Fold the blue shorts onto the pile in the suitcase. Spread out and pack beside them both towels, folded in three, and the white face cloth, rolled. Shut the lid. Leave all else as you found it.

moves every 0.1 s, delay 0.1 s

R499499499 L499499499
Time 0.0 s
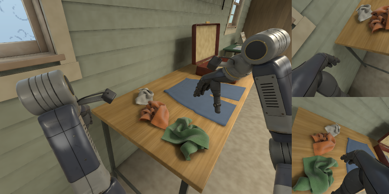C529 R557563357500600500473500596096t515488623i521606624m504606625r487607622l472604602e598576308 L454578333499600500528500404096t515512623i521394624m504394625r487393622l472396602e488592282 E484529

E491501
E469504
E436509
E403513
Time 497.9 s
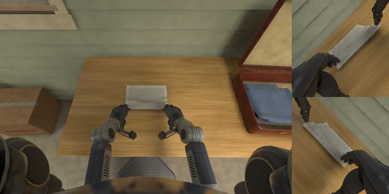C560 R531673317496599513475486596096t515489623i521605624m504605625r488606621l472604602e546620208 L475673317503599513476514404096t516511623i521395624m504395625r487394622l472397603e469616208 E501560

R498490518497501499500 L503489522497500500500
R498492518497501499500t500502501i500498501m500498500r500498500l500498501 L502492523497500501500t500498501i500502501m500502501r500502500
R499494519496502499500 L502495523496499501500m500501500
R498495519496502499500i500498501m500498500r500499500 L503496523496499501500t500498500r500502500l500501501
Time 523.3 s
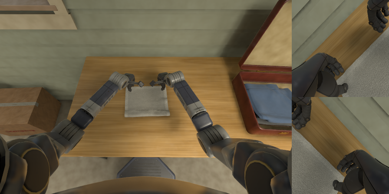C560 R527679374500600499478501597029t515525624i521569625m504569625r488570622l472572609e562623276 L479679371500600499480499402029t514476625i521431625m504431625r488431622l472429609e432620280 E501560

hold
hold
R500503499 L500503499
R500507498 L500506499
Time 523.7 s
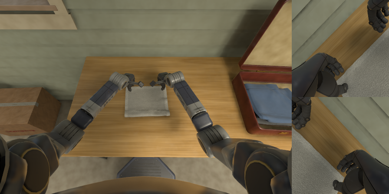C560 R527679374500600500478500597029t515525624i521569625m504569625r488570622l472572609e562623276 L479679372500600500480500402029t514476625i521431625m504431625r488431622l472429609e432621280 E501560

R500509498 L500508499
R501509498 L500509499
R501508498 L500509499
R500507498 L500507499
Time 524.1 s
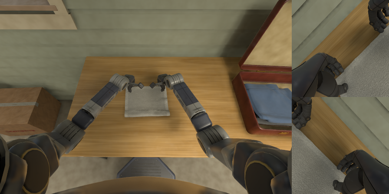C560 R527683374500600500478500597029t515525624i521569625m504569625r488570622l472572609e561623276 L479682372500600500480499402029t514476625i521431625m504431625r488431622l472429609e432621280 E501560

L500503499
L500501499
Ri500501500
hold
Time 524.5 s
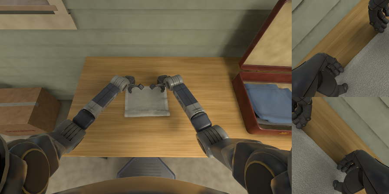C560 R527685373500600500478500597029t515525624i521568625m504569625r488570622l472572609e561623276 L479685372500600500480500402029t514476625i521431625m504431625r488431622l472429609e433621280 E501560

R500500499
hold
hold
L500498499
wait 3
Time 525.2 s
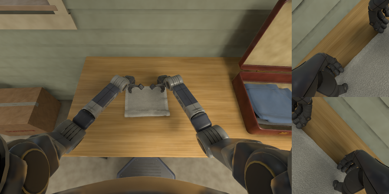C560 R527685373500600500478500597029t515525624i521569625m504569625r488570622l472572609e561623276 L479684372500600500480500402029t514476625i521431625m504431625r488431622l472429609e433621280 E501560

L500500499
R500501499 L500502499
L500503499
R500501499 L500503499
R500502499 L500503499
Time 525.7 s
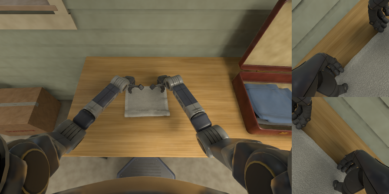C560 R526685374500600500478500597029t514525624i521569625m504569625r488570622l472572609e561623276 L479686372500600500480500402029t514476625i521432625m504431625r488431622l472429609e433621280 E501560

L500503499i500499500m500499500
Rt501499501 L500504499t501500500
R500502499m500501501
hold
R500503499 Lm500498501
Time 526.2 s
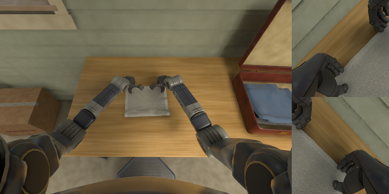C560 R526685374500600500478500597029t515525625i521569625m504569625r488570622l472572609e561623277 L479686372500600500480500402029t514476625i521432625m504432625r488431622l472429609e433621281 E501560

Rt501504499i500499500m500499500r500494500l501494500 Lt501495499i499500500m500499500r500505500l501505500
R500503498t501510498i500496500m500498500 L500504498t501489498i500503500m500501500
Rt501515497i500494499m500497499 Lt502484496i500507498m500503499
Rm500497499r500498500l500498500 Lt501486496i500507498m500504499r500502500l500502500
R501503497t501513496i500492498m500495499r500498500l500498500 L500503497t502483494i500510497m500506498r500502500l500502500
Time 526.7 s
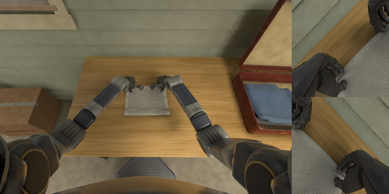C560 R526685374500600500478500597013t516537622i521564624m504566624r488564622l473566609e561623276 L479686372500600500480500402011t516462621i521437624m504434624r488436622l473434609e433621281 E501560

R501502496t501508498i500494499r500497500l500497500 L500502496t501489497i500507499m500504500r500502500
R501502496t501511496i500492498m500495499r500497500 L499502496t501488495i499508498m500504499r500502500l500502500
Rt501508497r500497500l500497500 L499503496t501488495i499509498m500504500r500503500l500503500
R501503497t500505498i500495499r500497500 Lt501491496r500503500l500503500
